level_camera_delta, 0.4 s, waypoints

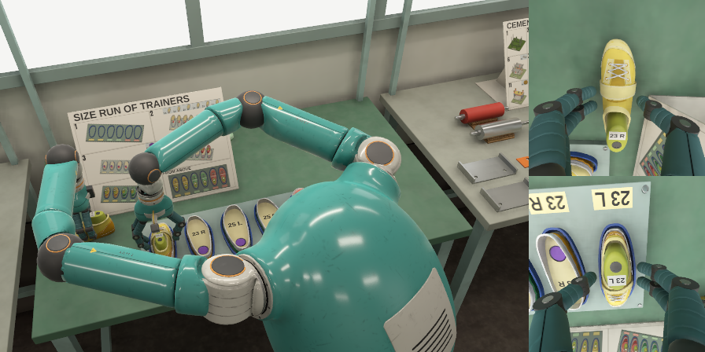R -282 945 808, -2 100 0, -96 -2 -26, 56, tips 0 -37 145, 12 36 147, -12 36 147. L -492 974 884, 0 100 1, -27 -1 96, 55, tips 0 37 145, 12 -36 147, -12 -36 147. Base. Camera 1015, -1 67 74, 100 2 0

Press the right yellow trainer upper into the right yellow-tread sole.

R503454510501498500512t500495500i500506500m500506500 L500502500500500500468t500486498i500513499m500513499 B500500500
